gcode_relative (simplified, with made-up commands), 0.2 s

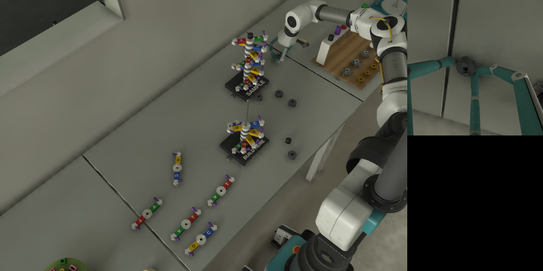R 685 -569 775, 29 -7 -95, 24 97 0, 27, tips 0 -46 200, 6 3 200, -6 3 200. Base. Camera 35 449 1936, 42 -35 -84, -70 -71 -6

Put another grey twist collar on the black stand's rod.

G91 G1 X0.0 Y0.0 Z0.0 A0.0 B0.0 C0.0 S19.6
M100 (thumb) 0.0 10.6 0.0
